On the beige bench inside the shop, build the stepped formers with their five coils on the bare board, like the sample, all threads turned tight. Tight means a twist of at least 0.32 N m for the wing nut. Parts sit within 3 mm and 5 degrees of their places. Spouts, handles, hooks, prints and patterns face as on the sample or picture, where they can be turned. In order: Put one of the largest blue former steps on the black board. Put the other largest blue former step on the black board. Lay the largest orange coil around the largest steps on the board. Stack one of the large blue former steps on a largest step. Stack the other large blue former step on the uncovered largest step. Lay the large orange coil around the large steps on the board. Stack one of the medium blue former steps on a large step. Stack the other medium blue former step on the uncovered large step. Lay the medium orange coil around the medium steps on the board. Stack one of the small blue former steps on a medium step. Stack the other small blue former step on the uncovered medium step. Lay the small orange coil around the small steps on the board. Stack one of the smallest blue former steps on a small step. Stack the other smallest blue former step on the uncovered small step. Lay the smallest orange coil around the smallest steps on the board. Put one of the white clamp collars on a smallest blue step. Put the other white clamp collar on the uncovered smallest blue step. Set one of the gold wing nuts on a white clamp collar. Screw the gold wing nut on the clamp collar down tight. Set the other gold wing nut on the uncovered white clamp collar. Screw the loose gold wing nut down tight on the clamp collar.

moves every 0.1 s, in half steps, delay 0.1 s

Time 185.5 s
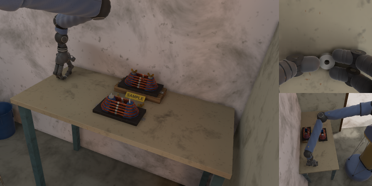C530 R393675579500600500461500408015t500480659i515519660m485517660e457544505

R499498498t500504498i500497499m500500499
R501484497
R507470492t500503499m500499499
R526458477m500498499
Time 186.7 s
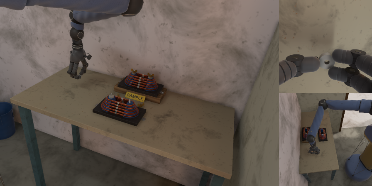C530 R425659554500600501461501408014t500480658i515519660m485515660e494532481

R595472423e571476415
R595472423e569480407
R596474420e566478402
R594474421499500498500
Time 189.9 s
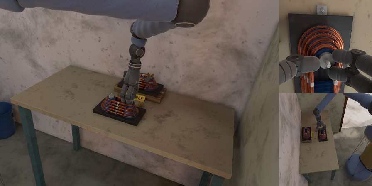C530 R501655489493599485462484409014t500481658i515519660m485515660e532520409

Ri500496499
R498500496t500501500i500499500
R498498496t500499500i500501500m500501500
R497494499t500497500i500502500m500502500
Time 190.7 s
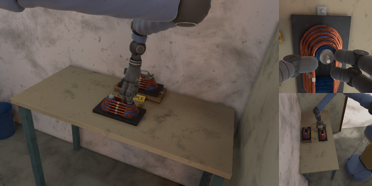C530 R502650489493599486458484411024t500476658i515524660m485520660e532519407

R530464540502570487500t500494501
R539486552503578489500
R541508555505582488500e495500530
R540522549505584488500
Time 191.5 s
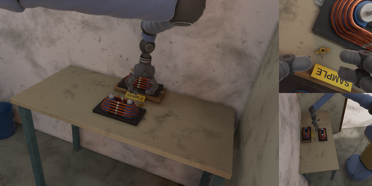C530 R516653508498600496400498499040t500468659i515531660m485531660e531521414

R501546502505540497500
R499530498504514498500
R496512497
hold
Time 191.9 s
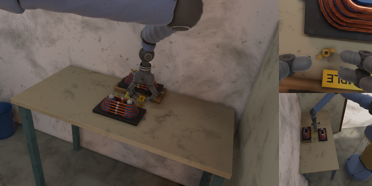C530 R518664509500600500405500531040t500468659i515531660m485531660e530524415

hold
R499496498500500500500
hold
R497500499500504500500t500502499
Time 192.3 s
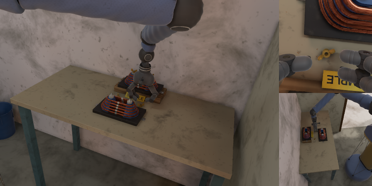C530 R518664509500600500405500531040t500468659i515531660m485531660e530524415

R497514499500522500500t500504499i500498499m500499500
R496528497500538500500t500502500i500498500m500498500
R498536496500532500500t500502500i500498500m500499500e494512519
R500536496500520500500t500502499i500498499m500498499
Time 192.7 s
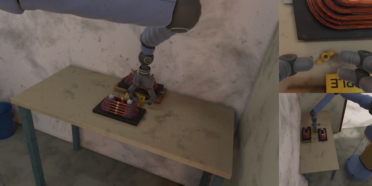C530 R517668509500600500411500545037t500471658i515529660m485530660e530526417

R497526499502510499500i500498499
R496520497t500499500i500500501m500499500
R499508498t500498501i500501501m500500501
R499500498
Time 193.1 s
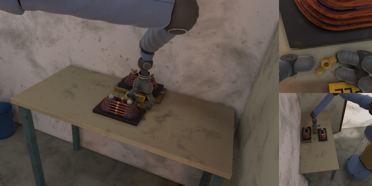C530 R518675509500600500416500554034t500471658i515527659m485528659e529528419

hold
hold
Rt500504501i500496501m500496501
hold
Rt500504500i500496500m500495500
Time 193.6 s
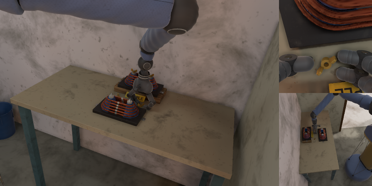C530 R518675509500600500416500554034t500471658i515527660m485528660e529528419

Rt500503500i500495500m500495500
Ri500495500m500495500
Rt500502500m500495500
Rt500503500i500496500m500495500
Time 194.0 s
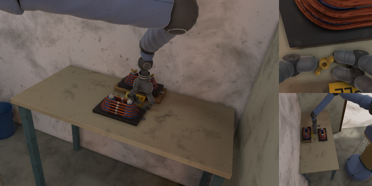C530 R518675509500600500416500554025t500475658i515522660m485523660e529528419

Rt500503500i500496500m500495500
Rt500504501i500496501m500496501
Rt500499501i500501501m500496501
Rm500495500
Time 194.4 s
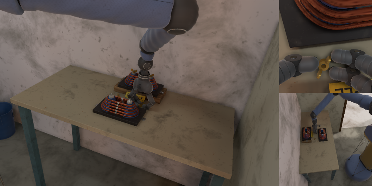C530 R518675509500600500416500554016t500479658i515517659m485516660e529528419

Rt500497500m500495500
Rm500495500
Rm500495500
Rt500502500i500500501m500501500
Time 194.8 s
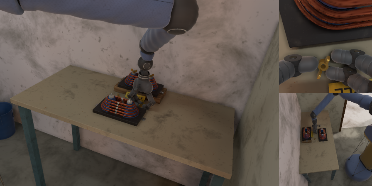C530 R518675510500600500416500554015t500477658i515518659m485511660e529528419

Rt500504500i500499500m500500499
Rt500506499i500497499m500499499
Rt500505498m500497498
R497488495i500497499m500496498
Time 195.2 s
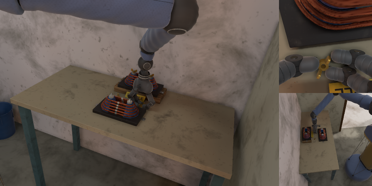C530 R518675509500600500416500554012t500479658i515517659m485511660e529528419

R497470495t500504499i500497499m500495498
R491442487500496500500
R477414474500492500500i500497499
R467402459500488500500
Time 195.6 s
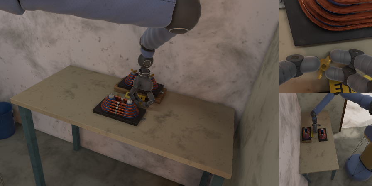C530 R517669508500600500415500553010t500480658i515516659m485511660e530526416

R459404452498486501500
R461420453498488501500
R466440461498492501500
R475466470498494501500
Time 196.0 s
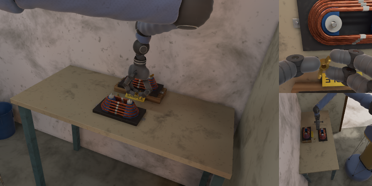C530 R509649499500600501411500545010t500480658i515516659m485511660e533520402

R483492482
R491502491
R494502497498500501500
hold
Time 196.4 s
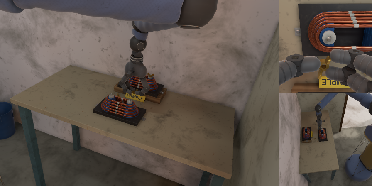C530 R506646495500600501409500542010t500480658i515516659m485511660e534519399

R496496497
hold
R493496490
R484500479503500501500
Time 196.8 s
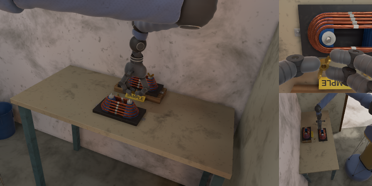C530 R506646495500600500409500542010t500480658i515516659m485511660e534519399

R478502471504500503500
R475502466504500503500t500504498m500494497
R479504473504500503500
R487508484
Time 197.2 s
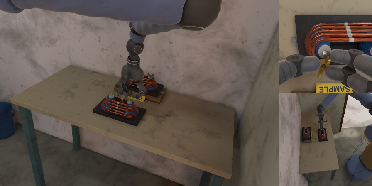C530 R501647488498600502409498542010t500480658i515516659m485511660e534518393

R496510493
R499510498
R497510499
R496510497
